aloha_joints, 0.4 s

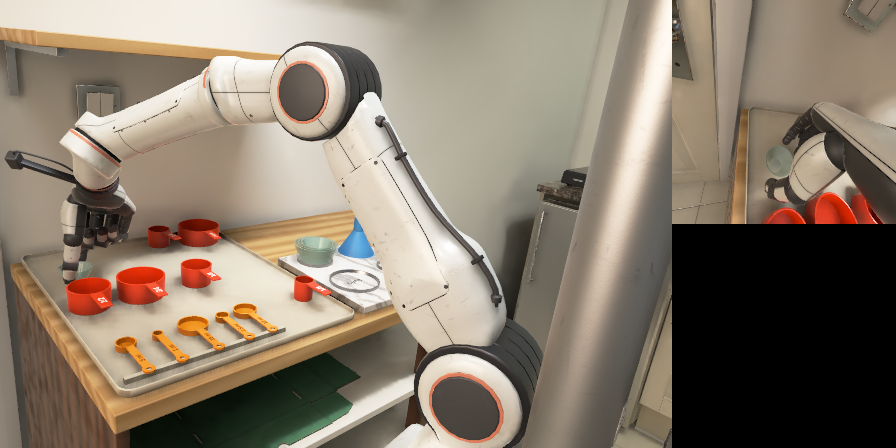R joints -10 32 80 -44 44 60, 818 90 925, 12 16 -98, 80 -60 0, 48, tips 22 19 177, 22 114 178, 9 62 105, -14 57 94, -31 55 84. Torso joints 430. Base. Camera -110 490 1328, 60 -75 -30, -76 -64 9
[-0.182, 0.563, 1.401, -0.774, 0.772, 1.054, 0.35, 0.022, 0.019, 0.177, 0.022, 0.114, 0.178, 0.009, 0.062, 0.105, -0.014, 0.057, 0.094, -0.031, 0.055, 0.084, 0.430, 0.000, 0.000, 0.000]

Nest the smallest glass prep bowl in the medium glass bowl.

[-0.182, 0.563, 1.400, -0.774, 0.772, 1.053, 0.29, 0.022, 0.025, 0.177, 0.022, 0.108, 0.178, 0.009, 0.062, 0.106, -0.014, 0.057, 0.094, -0.030, 0.055, 0.084, 0.430, 0.000, 0.000, 0.000]
